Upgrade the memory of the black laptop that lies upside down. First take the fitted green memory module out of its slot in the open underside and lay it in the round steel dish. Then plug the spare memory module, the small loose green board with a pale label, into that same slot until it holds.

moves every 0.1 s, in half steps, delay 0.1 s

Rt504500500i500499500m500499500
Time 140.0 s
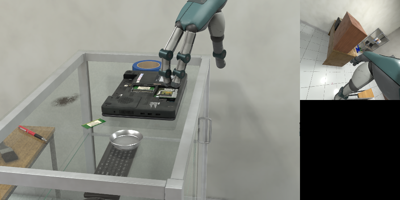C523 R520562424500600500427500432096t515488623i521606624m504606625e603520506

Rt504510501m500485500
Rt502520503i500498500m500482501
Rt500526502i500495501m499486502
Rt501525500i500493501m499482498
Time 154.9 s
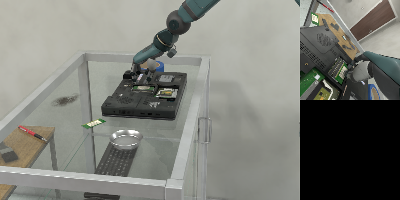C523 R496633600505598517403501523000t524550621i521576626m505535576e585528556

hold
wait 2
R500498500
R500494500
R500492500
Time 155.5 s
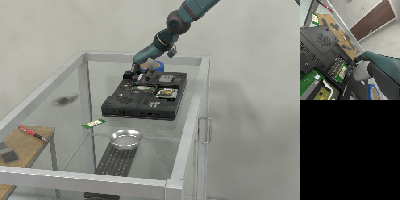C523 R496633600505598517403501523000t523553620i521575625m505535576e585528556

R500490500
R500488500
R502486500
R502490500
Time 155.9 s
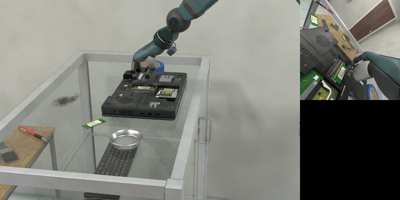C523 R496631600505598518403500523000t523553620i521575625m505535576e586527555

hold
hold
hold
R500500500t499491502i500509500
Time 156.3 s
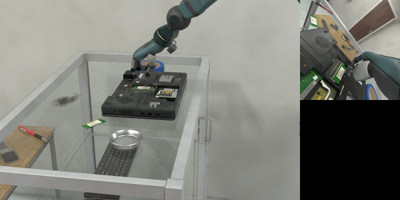C523 R496629600505598517403501523000t523553620i521575625m505535576e587527555

hold
Rt499491502i500509500
Rt499490502i500508500
Rt499489502
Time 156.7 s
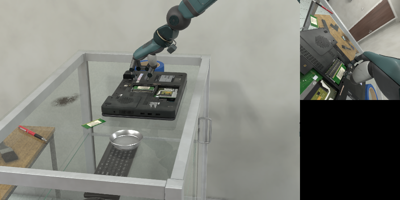C523 R496629600505598517403501523001t522544622i521585626m505535576e587527555

Rt499489502
Rt499489502
Rt499489501
hold
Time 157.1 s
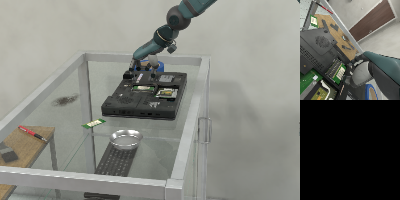C523 R496630600505598517403501523017t520530624i521589626m505535576e587527555

Rt499496500
hold
hold
R500508500502498500500
R498518500504494499500
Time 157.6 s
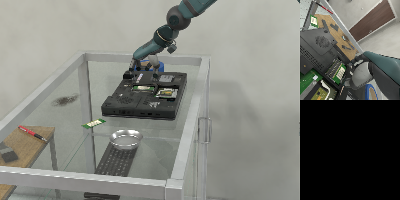C523 R496630600505598518403500523023t519524624i521589626m505535576e587527555

R498522500
R498518500
R500512500
R500508500
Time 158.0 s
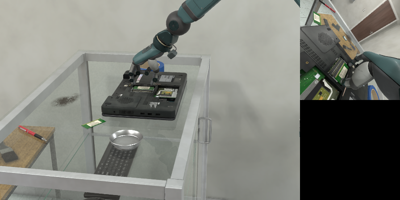C523 R495634600505598519402501520023t519524624i521589626m505535576e585528556

R500506500
R500506500
R500508500i501501499
R500508500i501502499
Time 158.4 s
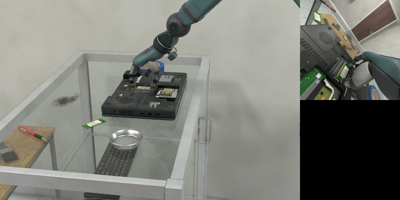C523 R495635600504598519402500520022t519524624i521588626m505535576e585529556

R500508500500498498500t501500500i502503499
Rt502500500i502504500
Rt503500500i501502500
R500506502500500500500t503500500i501500501
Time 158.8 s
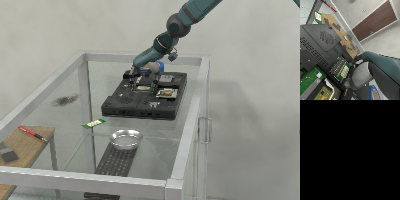C523 R496635600505598520402501520023t520524624i522589625m505535576e584529556

Rt503500500i500499501
Rt503500500i500498501
Rt504502500i499493500
R500506500t502508500i500492500
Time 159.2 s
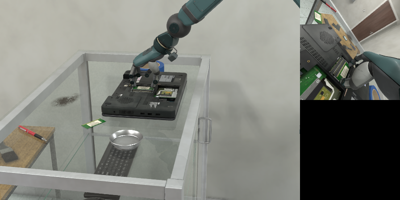C523 R495635600504598520402500520023t521523625i522587626m505535576e584529556

Rt500509500
Rt499509499
Rt498509499
hold
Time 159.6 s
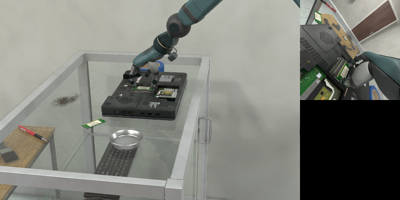C523 R495635600504598520402500520022t520524626i521587626m505535576e584529556

hold
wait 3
R500502502
R500496502
R500492500
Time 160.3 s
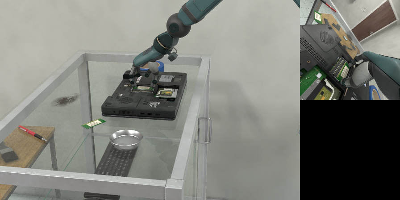C523 R496635600505598520402501520021t519524626i521587626m505535576e584529556

R500488500
R500482500t501504499
R502476499i500493500
R502482499
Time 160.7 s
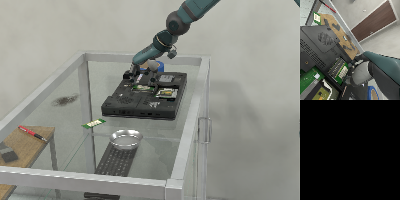C523 R495633600505598520402501520012t519532625i522583626m505535576e585528556

R500492500
hold
hold
Rt500492500i499507500
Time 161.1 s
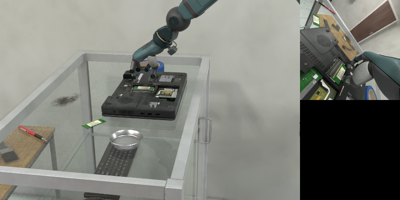C523 R495630600505598520402501520009t519532624i522578626m505535576e586527555

Ri499509500
hold
Ri500505499
hold
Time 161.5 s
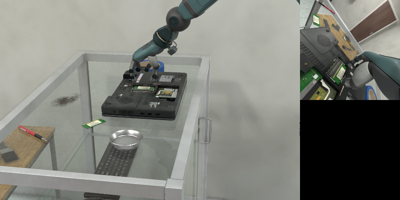C523 R495630600505598520402501520020t519525624i521586626m505535576e586527555

Ri500502500
hold
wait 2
R500506500498504501500
R502514500497506505500
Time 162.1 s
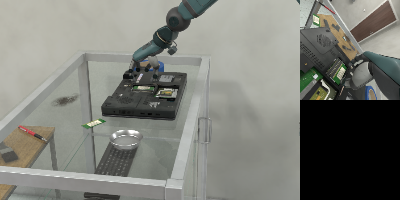C523 R495630600505598520402501520023t519524624i521589626m505535576e586527555

R502518500497506505500
R500516502
R500512500
R500508500
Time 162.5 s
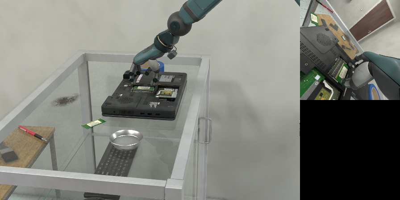C523 R495634600503598518403499523023t519524624i521589626m505535576e585528556

R500506500500500500500
R500508500
R500510500i501500500
R502514500
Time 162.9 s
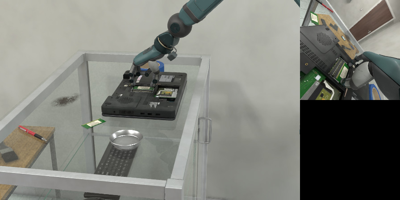C523 R495634600502598518403498523023t519524624i520589625m505535576e585528556

hold
Ri502501500
Ri503501500
Ri504501500
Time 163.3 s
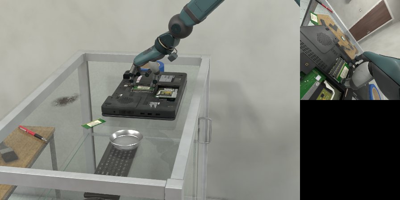C523 R495635600501598518403497524023t519524624i520589625m505535576e585528556

hold
R500506500
R500502500i503500501
R502498500i502500501
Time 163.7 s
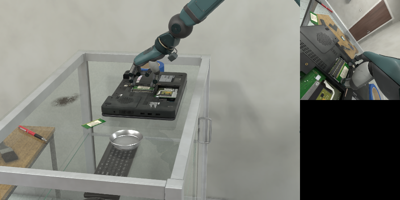C523 R495634600501598518403497524023t519524624i523590625m505535576e585528556

R502496499i500499501
Ri497498501
Ri495497500
Ri498499499
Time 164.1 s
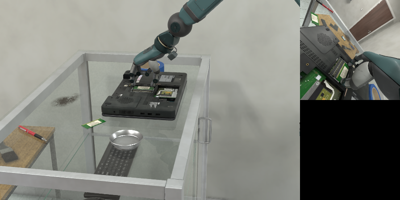C523 R496634600503598518403498523023t519524624i522589626m505535576e585528556

hold
Ri501502499
Ri501501500
hold
R501500502
R501502502
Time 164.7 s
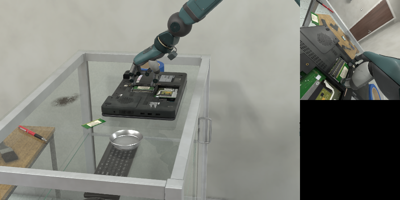C523 R496634600503598518403499523023t519524624i521589625m505535576e585528556

R500504502
R500506500
R500506500
R500506500
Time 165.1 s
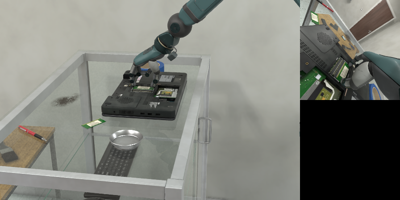C523 R496635600503598518403499523023t519524624i521589625m505535576e585528556

R500508500i500501500
hold
Rt501501501i499503500
Rt502500501
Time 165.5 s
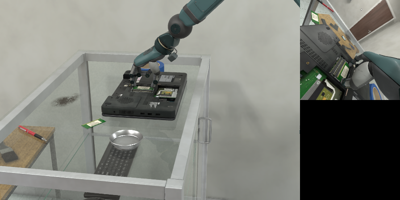C523 R496635600503598518403498523022t519524624i521589625m505535576e585529556

Rt504500500i500504499
Rt505500500
Rt505500500i501504499
Rt505500500i502504500
hold
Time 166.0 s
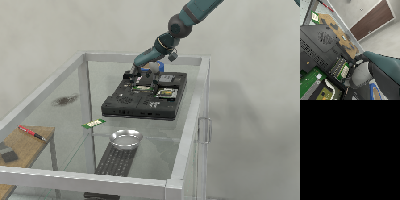C523 R496635600503598518403499523022t520525625i521589625m505535576e585529556

Ri502502501
R498508500i501501501
hold
Rt503500500i499502500
Rt502500500
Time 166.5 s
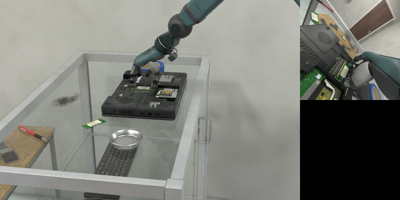C523 R496635600503598518403498523023t521524625i521588626m505535576e585529556

Rt502507500i499490500
Rt501511499
Rt500512499
hold
hold
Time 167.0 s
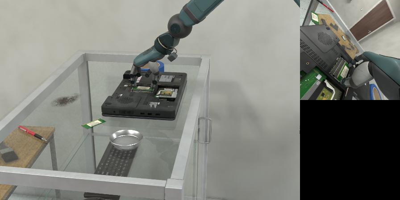C523 R496635600503598518403498523021t519524626i521586626m505535576e585529556

hold
hold
Ri500492500
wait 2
R500506500
R500502500
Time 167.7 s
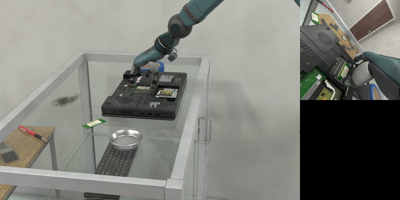C523 R496635600503598518403498523021t519525626i521587626m505535576e585529556

R500500500
R500498500
R500494502
R500492502
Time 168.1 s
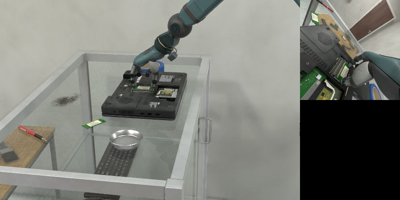C523 R496635600503598518403499523021t519525626i521587626m505535576e585528556

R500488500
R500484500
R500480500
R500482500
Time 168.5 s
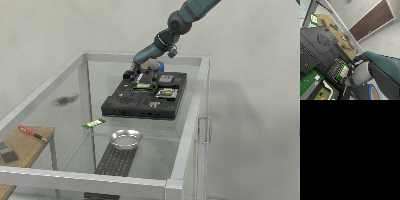C523 R496632600503598518403499523020t519526626i521587626m505535576e586528556

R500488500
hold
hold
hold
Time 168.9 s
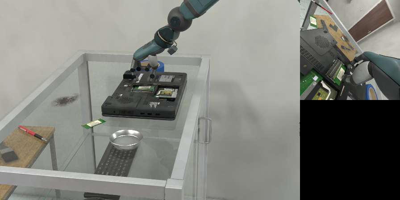C523 R496630600503598518403499523007t520535624i521579626m505535576e587527555

hold
Rt500491500i500509499
hold
Rt499490500i500508499
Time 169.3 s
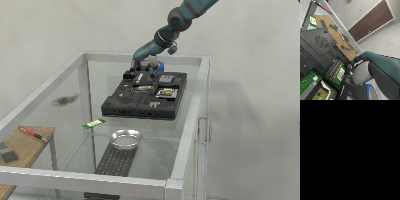C523 R496630600503598518403499523012t520532624i521584626m505535576e587527555

Ri500504500
hold
hold
hold
hold
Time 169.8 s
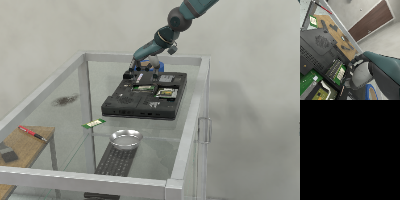C523 R496630600503598518403499523023t519524624i521590625m505535576e587527555

hold
R500506500497498493500
R502512500496498489500
R500516502496498489500
R500516500497498493500
R500510500499498496500
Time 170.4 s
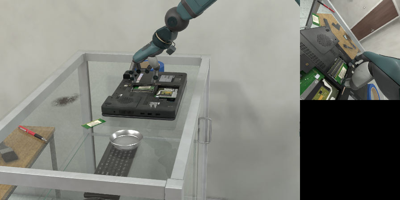C523 R496632600509598516403505522023t519524624i521590625m505535576e585528556

hold
hold
hold
R500502500
R500504500
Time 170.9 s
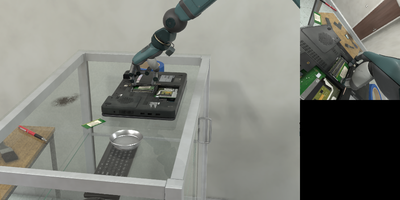C523 R496633600510598516403507521023t519524624i521590625m505535576e584529556

R500506500
R500506500
R502506500
R502506500
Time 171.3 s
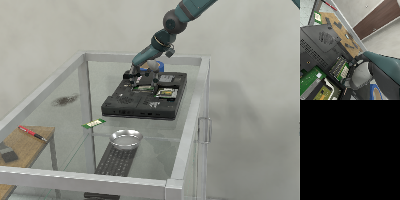C523 R496635600510598516403507521023t519524624i521590625m505535576e584529557

R500504500
R500504500t500500501
Rt501501501i500499500
Rt501502501
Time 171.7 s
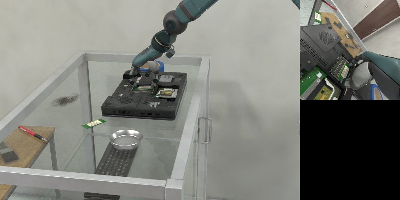C523 R496635600510598516403507521023t519524625i521589625m505535576e584530557

Rt503502500i501493500
Rt503509499i501491500
Ri501493500
hold
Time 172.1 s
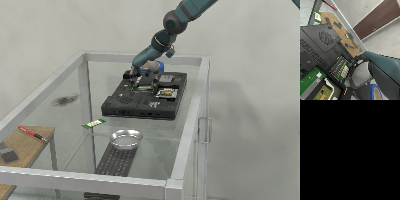C523 R496635600510598516403507521021t520525625i522587625m505535576e584530557

Rt501508499
hold
Rt500508499
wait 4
R500504500
R500502500
hold
R500500498
hold
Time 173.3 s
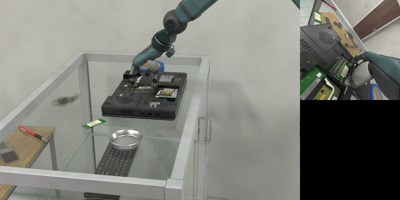C523 R496635600510598516403507522021t520526626i522588625m505535576e584530557

R498498500
hold
R500498500
R502498499
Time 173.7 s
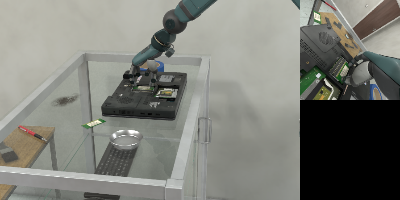C523 R496634600510598516403507522014t520532625i522588625m505535576e584529557

hold
R502496499
hold
hold
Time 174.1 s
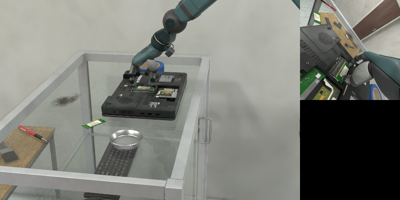C523 R496634600510598516403507521013t520533625i522588625m505535576e584529557

hold
Rt500493500i500502500
Ri500503500
Rt500493500i500504500
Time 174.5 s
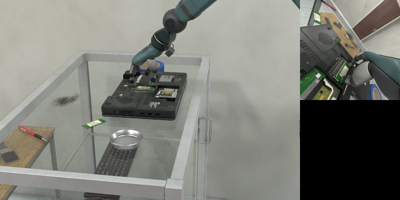C523 R496634600510598516403507521017t520530625i522589625m505535576e584529557

Ri500502500
Ri499499500
hold
hold
hold
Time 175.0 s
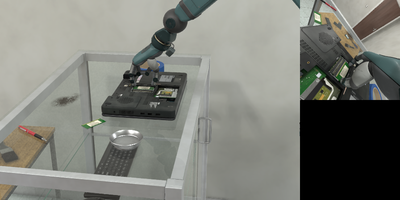C523 R496634600510598516403507521022t520525625i521590625m505535576e584529557

hold
R500502500501500504500
R502502500504502509500
R502502500504502511500
R501502502504502509500
R500504502503500507500
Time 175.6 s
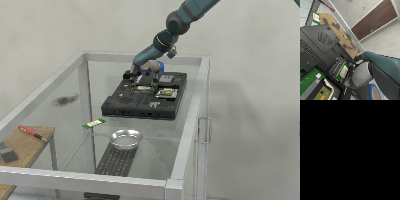C523 R496634600505598518403501523022t520525625i521590625m505535576e585528556

R500506500501500502500
R500508500
R500506500
R500506500t500499500
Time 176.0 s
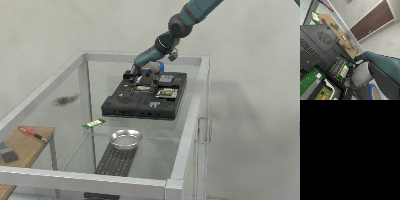C523 R496635600503598519403499523022t520525625i521590625m505535576e585528556

R500508500
hold
Rt502499500
hold
Rt503499500
Rt504500500i500493500
Rt504510500i500490500
Rt503510500
